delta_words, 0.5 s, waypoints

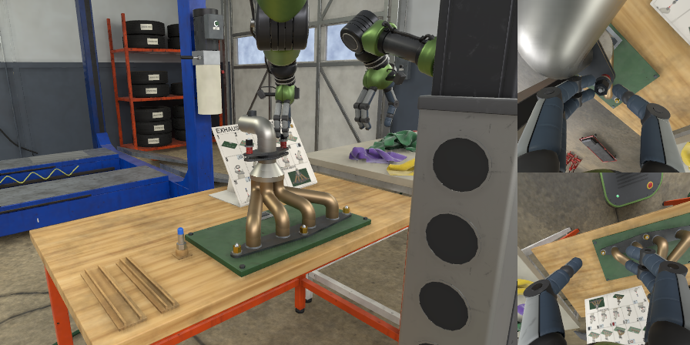R 309 132 1014, 0 100 0, -88 -1 -47, 62, tips 0 -40 145, 12 39 146, -12 39 147. L 72 176 1138, -5 98 -19, 27 20 94, 24, tips 0 21 145, 12 -20 146, -12 -20 146. Base. Camera 453, 0 25 97, 100 1 0

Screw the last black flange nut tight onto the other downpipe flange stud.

R right 0 tipaway 0 open 1t500500500i500500500 L near 1 cw 5 close 12t500493500i500504500m500507500 B500500500
